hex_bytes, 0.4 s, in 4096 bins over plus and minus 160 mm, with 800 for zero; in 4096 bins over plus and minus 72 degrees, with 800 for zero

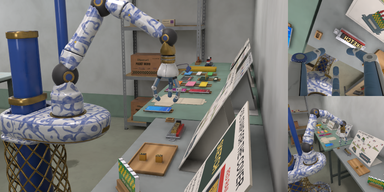R 95 326 1341, -1 100 4, -29 4 -96, 64, tips 0 -40 146, 34 20 147, -35 20 147. Base. Camera 467, 0 23 97, 100 2 0

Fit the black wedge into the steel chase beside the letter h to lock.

7AE8067A68008008007B5800800800800800800800800800800800800
